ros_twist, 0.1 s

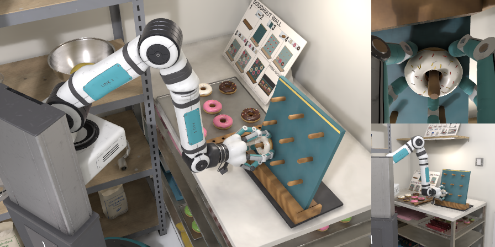R 437 -448 119, 83 -50 -23, 41 28 87, 74, tips 0 -45 146, 43 -14 147, 27 37 147, -26 36 146, -42 -14 146. Base. Camera -563 -835 1146, 62 43 -66, 54 -84 -3

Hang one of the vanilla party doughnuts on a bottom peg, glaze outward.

twist: {linear: {x: -0.010, y: 0.001, z: -0.005}, angular: {x: 0.00, y: 0.00, z: 0.00}}
gripper: {position: 0.076}
thumb: {thumb_x: 0.000, thumb_y: -0.011, thumb_z: 0.001}
index: {index_x: 0.011, index_y: -0.003, index_z: 0.001}
middle: {middle_x: 0.000, middle_y: 0.000, middle_z: 0.000}
ring: {ring_x: 0.000, ring_y: 0.000, ring_z: 0.000}
little: {little_x: 0.000, little_y: 0.000, little_z: 0.000}
cmd_vel: {linear: {x: 0.000, y: 0.000}, angular: {z: 0.00}}
